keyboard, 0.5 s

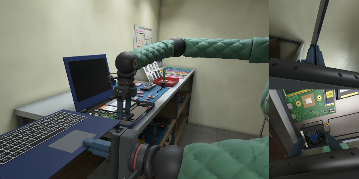R -27 293 796, 0 100 0, 37 0 93, 63. L -98 254 455, -93 0 37, 0 -100 0, 3. Base. Camera 343, 1 23 97, 100 -6 0

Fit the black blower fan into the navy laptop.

R> a1 f22 x10 L> x3
